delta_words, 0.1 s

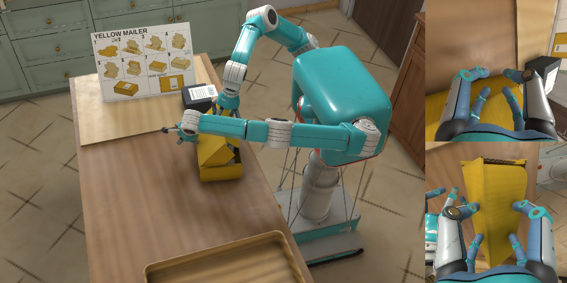R 22 1148 1173, -17 98 -4, 77 10 -63, 75, tips 0 -44 123, 45 0 123, 0 44 123, -44 0 123. L -123 1235 1175, -16 84 51, -74 -44 50, 36, tips 0 25 123, 25 0 123, 0 -25 123, -25 0 123. Base. Camera 1329, -1 73 68, 100 2 0

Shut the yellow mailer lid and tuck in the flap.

R right 1 down 11 tipleft 5 open 1t500500500i500500500m500500500r500500500 L right 0 close 1t500501500i500500500m500500500r500500500 B500500500
